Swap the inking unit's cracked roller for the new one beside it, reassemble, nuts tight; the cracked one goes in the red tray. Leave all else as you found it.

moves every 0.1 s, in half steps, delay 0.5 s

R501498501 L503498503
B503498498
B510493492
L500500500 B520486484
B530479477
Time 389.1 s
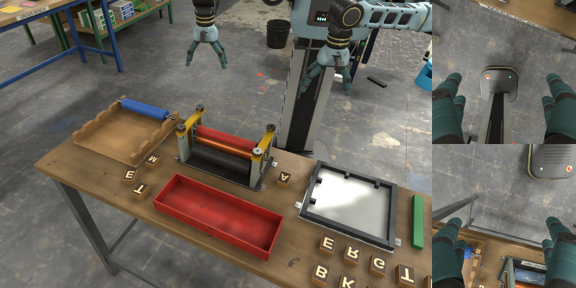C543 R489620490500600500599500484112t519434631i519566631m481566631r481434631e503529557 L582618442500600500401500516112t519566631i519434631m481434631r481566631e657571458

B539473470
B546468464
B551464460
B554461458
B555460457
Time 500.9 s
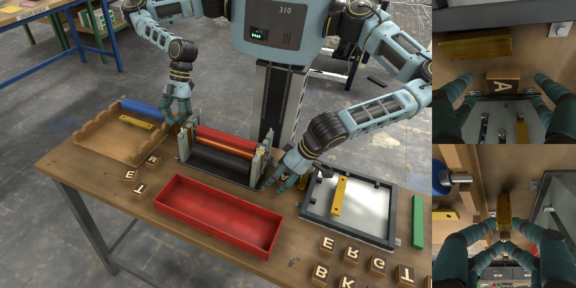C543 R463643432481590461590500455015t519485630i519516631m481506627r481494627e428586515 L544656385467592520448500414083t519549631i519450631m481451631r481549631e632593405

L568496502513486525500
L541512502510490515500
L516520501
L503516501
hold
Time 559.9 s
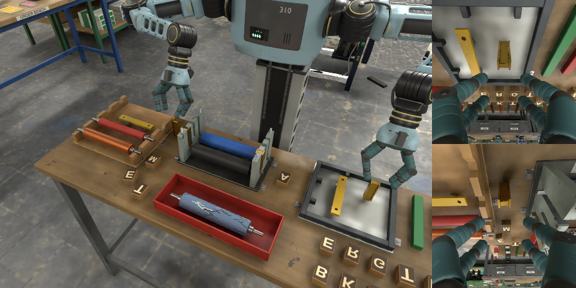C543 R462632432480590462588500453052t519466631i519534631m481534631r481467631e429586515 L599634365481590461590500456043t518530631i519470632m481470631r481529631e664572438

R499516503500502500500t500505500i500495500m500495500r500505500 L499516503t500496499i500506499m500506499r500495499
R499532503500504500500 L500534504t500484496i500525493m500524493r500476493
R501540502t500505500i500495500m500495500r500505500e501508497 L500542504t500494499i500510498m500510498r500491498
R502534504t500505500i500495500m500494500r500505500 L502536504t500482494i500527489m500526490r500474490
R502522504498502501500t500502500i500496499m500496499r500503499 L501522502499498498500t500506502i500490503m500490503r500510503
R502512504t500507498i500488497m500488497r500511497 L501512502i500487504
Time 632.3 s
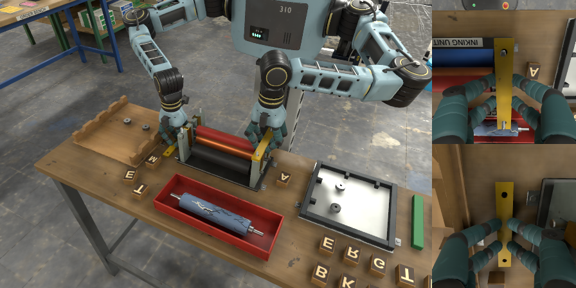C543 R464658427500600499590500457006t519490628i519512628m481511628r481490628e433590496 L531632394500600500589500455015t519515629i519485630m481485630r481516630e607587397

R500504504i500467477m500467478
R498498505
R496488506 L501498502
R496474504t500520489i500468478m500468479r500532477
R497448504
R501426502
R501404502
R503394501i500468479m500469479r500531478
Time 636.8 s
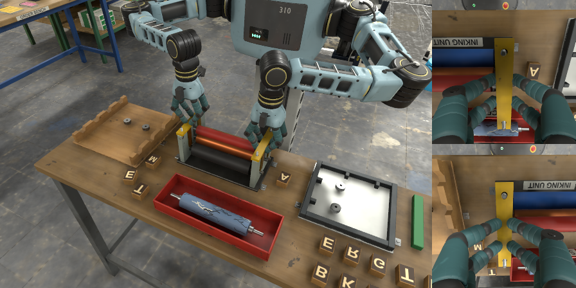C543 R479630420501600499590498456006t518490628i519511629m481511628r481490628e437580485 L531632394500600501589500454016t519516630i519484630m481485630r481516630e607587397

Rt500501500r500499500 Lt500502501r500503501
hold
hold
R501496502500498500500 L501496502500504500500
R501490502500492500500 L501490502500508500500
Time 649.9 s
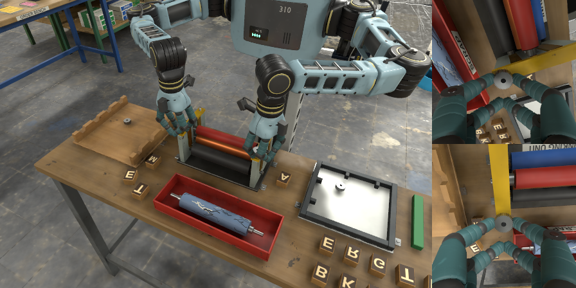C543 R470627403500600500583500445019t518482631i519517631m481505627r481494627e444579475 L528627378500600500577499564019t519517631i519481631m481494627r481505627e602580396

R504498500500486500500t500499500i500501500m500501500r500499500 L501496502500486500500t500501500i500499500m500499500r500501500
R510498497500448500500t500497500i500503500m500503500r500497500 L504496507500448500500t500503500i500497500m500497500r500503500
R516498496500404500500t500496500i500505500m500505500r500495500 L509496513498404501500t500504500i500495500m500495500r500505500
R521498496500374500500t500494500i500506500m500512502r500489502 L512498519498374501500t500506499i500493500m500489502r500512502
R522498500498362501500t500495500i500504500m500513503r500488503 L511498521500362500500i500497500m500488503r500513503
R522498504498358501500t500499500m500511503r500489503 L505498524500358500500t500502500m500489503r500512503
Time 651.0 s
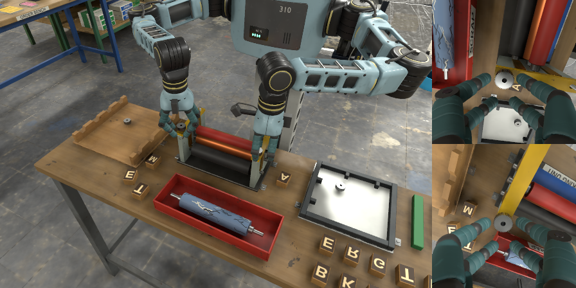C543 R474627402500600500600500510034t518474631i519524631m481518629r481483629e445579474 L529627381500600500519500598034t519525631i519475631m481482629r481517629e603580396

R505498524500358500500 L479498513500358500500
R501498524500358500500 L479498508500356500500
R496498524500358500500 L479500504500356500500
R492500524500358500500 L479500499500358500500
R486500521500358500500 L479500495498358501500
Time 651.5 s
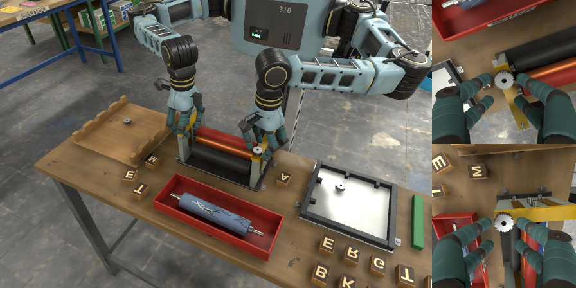C543 R477627405500600500541500591033t518476631i519524631m481524631r481476631e445579474 L527627385500600500424500565033t519524631i519476631m481476631r481523631e603581396

R484500517500358500500 L481498489500358500500
R479498513500358500500 L485498488500358500500
R480498510501356502500 L489498483500358500500
R479498504501356502500 L493500481499358498500
R479500499500358500500 L497500481499358498500
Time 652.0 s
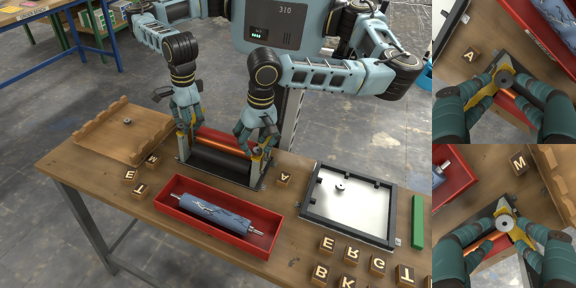C543 R477627410500600500441500581033t518476631i519524631m481524631r481476631e442578477 L523627386500600500406500466033t519524631i519476631m481476631r481524631e599582396

R479500495500358500500e498490501 L504498480500358500500
R482500491500358500500 L506498481498358501500e500500500
R485498488500358500500 L511498481498358501500
R489498483500358500500 L514498484500358500500
R493498481500358500500 L521500487500358500500
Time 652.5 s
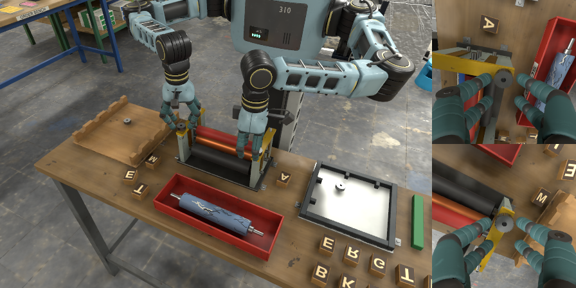C543 R473627412500600500401500489033t518476631i519524631m481524631r481476631e440578480 L520627382500600500483500402033t519524631i519476631m481476631r481524631e595582397

R496498479500364500500 L521500489500364500500
R500498487500404500500 L515500495500404500500
R501498493498448501500 L509498500500448500500
hold
hold
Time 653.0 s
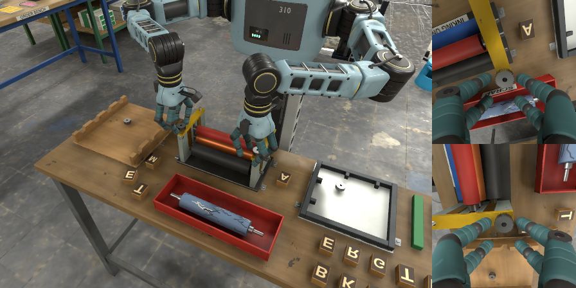C543 R469627409500600500460500408033t518476631i519524631m481524631r481476631e440576480 L521627378500600500577500436033t519524631i519476631m481476631r481524631e595583397

hold
R502500504500502500500t500506500i500495500m500495500r500506500 L501500502500502500500t500495500i500506500m500505500r500495500
R502500504500504500500t500510500m500490500r500510500 L501500502500504500500i500510500
Rt500505500i500495500r500505500 Lt500495500i500505500m500505500r500495500
R501498502500504500500t500499500i500495500m500496500r500505500 L499498503500504500500t500495500i500505500m500505500r500495500
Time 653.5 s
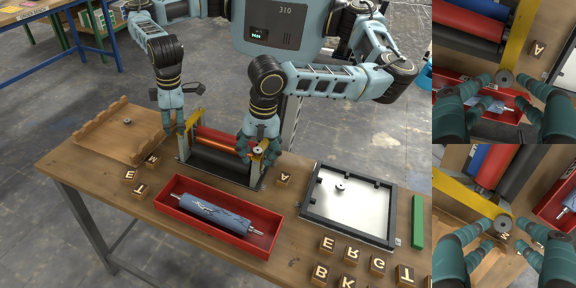C543 R469627406500600500513500401033t518476631i519524631m481524631r481476631e441576478 L524627377500600500599500484033t519524631i519476631m481476631r481524631e597584397

R501498502500506500500t500502499i500498499r500501499 L501498502500506500500t500499500i500500499m500505500r500495500
R502498504500516500500t500509497i500490496m500492497r500510496 L499498503500516500500t500497499i500505498m500503499r500497499
R501498511500552500500t500516494i500482492m500483492r500518492 L492500506500552500500t500490496i500515494m500511495r500489495
R502498517500594500500t500519493i500477490m500479490r500522490 L487500509500594500500t500485494i500523490m500518491r500482491
R506498521500626500500m500485492r500515492 L484498513500626500500t500491497i500516495m500509496r500491496
R511498521500638500500i500477490m500489494r500512494 L484498517500638500500t500490496i500517494m500505498r500495498
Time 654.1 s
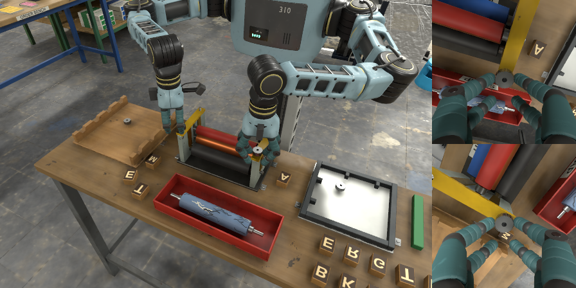C543 R468627407500600500511500401024t518480632i519520631m481515631r481483631e441576478 L524627377500600500598500483023t519520632i519481632m481481631r481518631e597584397

R514498520500642500500 L488498520500642500500t500488496i500520493m500505498r500495498
R518498518500642500500 L491498522500642500500t500486495i500522491m500508497r500492497
R520498512500644500500 L496498524500642500500t500485494i500524489m500510495r500490495
R522498509500644500500 L501498524500642500500t500484494i500525489m500511495r500489495
R524498504500642500500 L507498523500642500500
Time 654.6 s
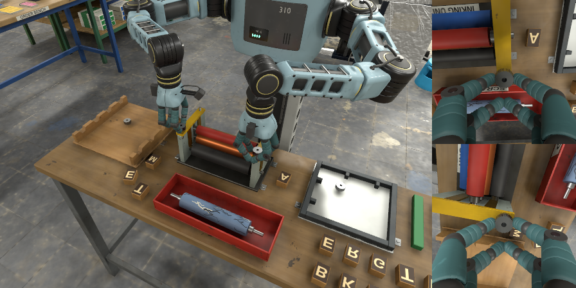C543 R469627409500600500467500406020t518482631i519518630m481506627r481495627e440577480 L522627378500600500581500441020t519518631i519482631m481494626r481506626e595583397

R524498499500642500500 L511498521500642500500
R522498495500642500500 L516498519500642500500
R521498492500642500500 L519498515500642500500
R518498487500642500500 L521498512500642500500
R514498484500642500500 L524498508500642500500
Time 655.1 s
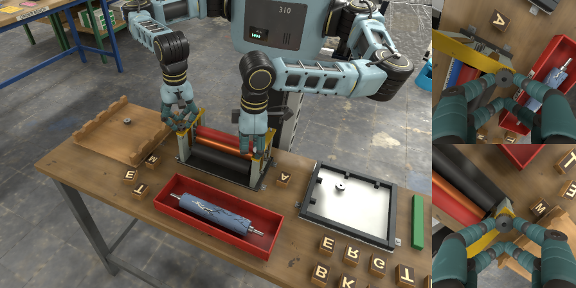C543 R472627412500600500402500482020t518483631i519518631m481506627r481495627e439578481 L520627382500600500490500401020t519518631i519482631m481494627r481506627e594582397

R511498481498642501500e515498481 L524498504500642500500
R508498480498642501500e515496481 L524498499500642500500
R504498480498642501500e512492485 L521498494500642500500
R497498481500642500500e515498481 L521498489501642502500i500526487
R493498481500642500500 L518498487500642500500
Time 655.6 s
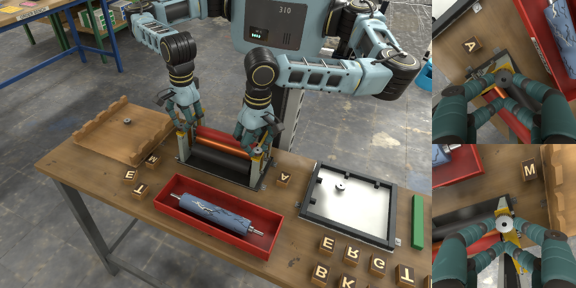C543 R477627410500600501435500576020t518483631i519518631m481506627r481495627e442578478 L522627386500600500409500459020t519517631i519482631m481494627r481505627e598581396

R489498483500642500500 L514498484500642500500
R487498487500642500500 L510498479500642500500
R484498490500642500500 L505498479500642500500
R482498496500642500500 L500498478500642500500
R480498501500642500500 L496498479500642500500
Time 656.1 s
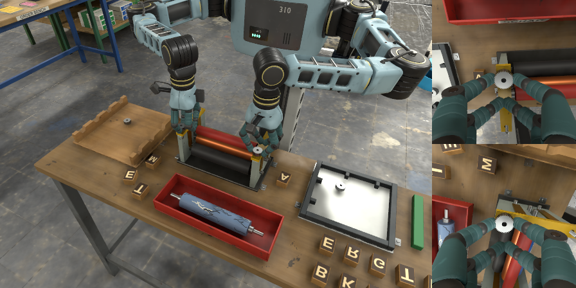C543 R477627406500600500533500594020t518483631i519518631m481506627r481495627e444578474 L527627386500600500419500559020t519517631i519482631m481494627r481505627e603581396

R480498505500642500500 L490498480500642500500
R481498507500636500500 L489498483501634502500
R487498506500596500500 L490498489501596502500
R496498504498552501500
L497498499500518500500
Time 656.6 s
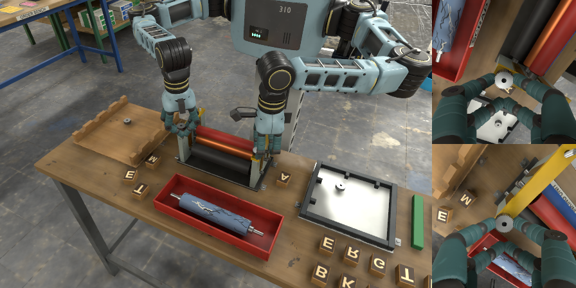C543 R474627403500600500598500518020t518483631i519518631m481506627r481495627e445578473 L529627381500600500510500599019t519518631i519482631m481494627r481505627e604580396

L500498500
R502498499500500500500
Li500525489
hold
Rt500512496i500482493m500491496r500509496 L501498502t500488496i500519492m500508496r500492496
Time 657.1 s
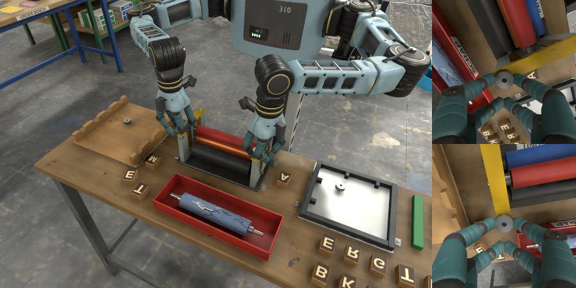C543 R470627404500600500580500440020t518483631i519518631m481506627r481495627e444579475 L527627378500600500580500559019t519518631i519482631m481494627r481505627e601579396

R502498499500496500500t500504499i500494498m500497499r500503499 L501498502498496501500t500496499i500507498m500503499r500497499
R504498500500486500500t500499500i500501500m500501500r500499500 L504498503500486500500t500501500i500499500m500499500r500501500
R510498497500446500500t500497500i500503500m500503500r500497500 L506498508500446500500t500503500i500497500m500497500r500503500
R515498495500404500500t500496500i500505500m500505500r500495500 L512498514500404500500t500504500i500495500m500495500r500505500
R521498496500372500500t500495499i500507500m500511502r500488502 L512498519500372500500t500506500i500494500m500488502r500512502
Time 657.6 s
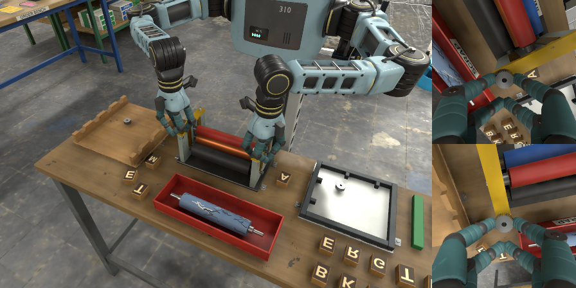C543 R470627404500600500578500438020t518483631i519518631m481506627r481495627e444579475 L527627378500600500582499558019t519518631i519482631m481494627r481506627e601579396

R524498499500362500500t500495499i500503500m500512503r500487503 L511500521500362500500t500504500i500496500m500487503r500513503
R525500505498358501500t500499500m500511503r500488503 L505500524500358500500t500501500m500489503r500511503
R522500509500358500500m500507502 L502500526500358500500m500493502r500507502
R519500515500358500500m500505501r500495501 L495498525500358500500m500496501r500505501
R515498517500358500500 L491498522500358500500
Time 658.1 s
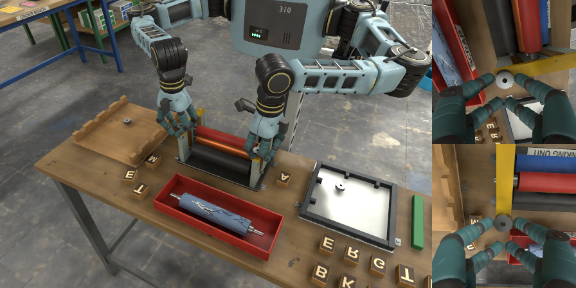C543 R472627403500600500595500469028t518478631i519522631m481510627r481491627e444579474 L528627379500600500556500583028t519522631i519478631m481490627r481509627e602579396

R513498521499358498500 L488498520500358500500
R511498521500358500500 L484500517500356500500
R505500524500358500500 L480500514500356500500
R501500524500358500500 L478498509500358500500m500499500e475498499
R495500525500358500500 L478498505500358500500
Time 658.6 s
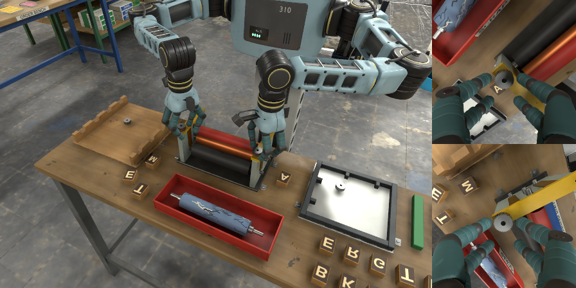C543 R476627404500600500575500567032t518476631i519524631m481523631r481477631e445579473 L529627384500600500457500590033t519525631i519475631m481477631r481523631e604581396

R492498524500358500500 L479498499500358500500
R486498521500358500500e488492515 L479498495500358500500
R484498517500358500500 L481498489500358500500
R481498512500358500500 L485500488500358500500
R480498510500356500500 L489500483500358500500
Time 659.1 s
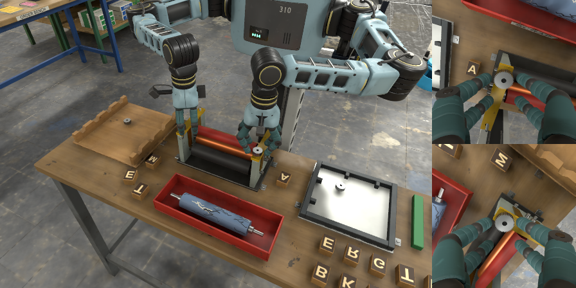C543 R478627408500600500479500598032t518476631i519524631m481524631r481476631e443579476 L525627386500600500400500508033t519525631i519475631m481477631r481524631e601582396

R479498504500356500500 L493500481499358498500
R479498499500358500500 L496498479499358498500
R479500495500358500500 L504498480500356500500
R482500491500358500500 L508498480498356501500
R485498488500358500500 L513500482498358501500
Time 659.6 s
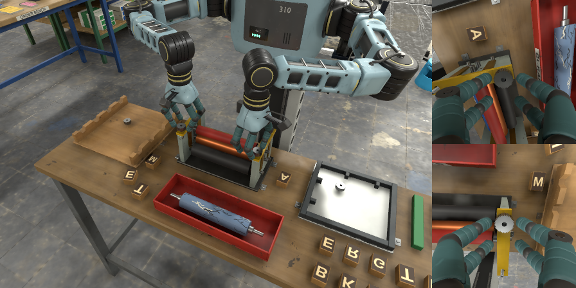C543 R475627412500600500405500531032t518476631i519524631m481524631r481476631e440578480 L521627384500600500444500417033t519525631i519475631m481476631r481524631e596582396

R489498483500358500500 L516500483500358500500
R493498481500358500500 L518500487500358500500
R497500481498364501500 L520498490500366500500
R498498487498404501500 L516498496500404500500
R501498493498448501500 L509498500
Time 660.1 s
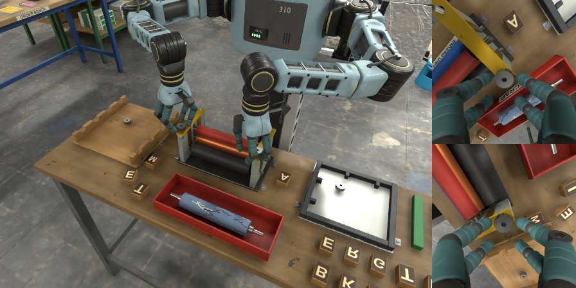C543 R470627411500600500426500432032t518476631i519524631m481524631r481476631e439578481 L520627380500600500544500410033t519525631i519475631m481476631r481524631e594583397

hold
hold
hold
R499500503500502500500t500505500i500495500m500495500r500505500 Lt500494500i500506500m500505500r500495500
R500500504500504500500i500490500m500490500r500510500 L501498502500502500500t500498500i500503500m500502500r500498500
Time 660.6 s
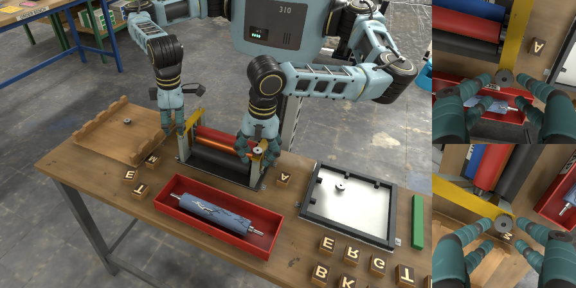C543 R468627407500600500509500400032t518476631i519524631m481524631r481476631e441577478 L524627377500600500598500480033t519525631i519475631m481476631r481524631e597584397

Rt500505500m500494500 Lt500493498i500511497m500510498r500490498
R502498504500504500500t501500500i500495500m500496500r500504500 L501498502500504500500t500495500i500505500m500504500r500496500
R502498504500506500500t500503499i500496498m500497499r500502499 L499500503500506500500t500498500i500504500r500496500
R502498504500514500500t500509497i500487495m500488496r500510496 L499498503500516500500t500501500i500498500m500502501r500498501
R503500510500552500500t500515494i500478490m500480491r500518491 L492500506500552500500i500499500m500503501r500497501
R504498516500594500500t500517494i500475489m500480491r500520491 L487500509500594500500t500492498i500510497m500507498r500493498
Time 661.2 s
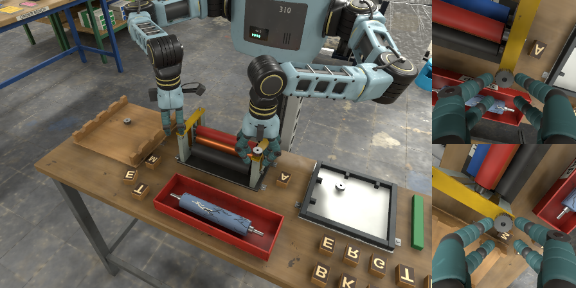C543 R468627407500600500512500401025t518479631i519520631m481520631r481480631e441577478 L524627377500600500599500483026t519521631i519479631m481479631r481521631e597584397

R506498521500626500500t500517494i500475489 L484500513500626500500t500486496i500520493m500515493r500485493
R511498521500638500500r500512494 L484498517498638501500t500482493i500525489m500520489r500480489
R515498521500642500500e495496507 L488498520498642501500m500516492r500485492
R518498518500642500500 L491498522500642500500t500483493i500525489r500489494
R522498513500642500500 L496498524500642500500r500489495
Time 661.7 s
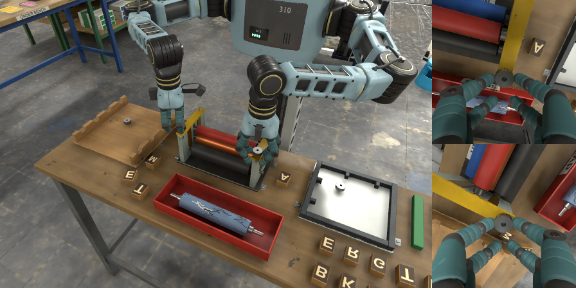C543 R468627407500600500501500400021t518481631i519518631m481507628r481492627e441577479 L523627377500600500596500473025t519521631i519480631m481484631r481516631e596584397

R524498508500642500500 L501498524500642500500t499484494
R524498504500642500500 L507498523500642500500
R524498499500642500500 L511498521500642500500
R524498495500642500500 L514498520500642500500
R522498491500642500500 L518498518500642500500
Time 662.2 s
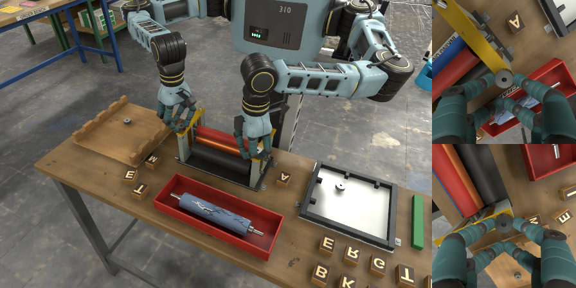C543 R470627411500600500418500443020t518482631i519518631m481506627r481494627e439577481 L520627380500600500531500405019t519518630i519482631m481494626r481505626e594582397

R518498487500642500500 L520498512500642500500
R514498484498642501500 L522498509500642500500
R511498481498642501500 L524498504500642500500
R508498480498642501500e515498481 L524498499500642500500
R503498479500642500500e514498484 L522498495500642500500
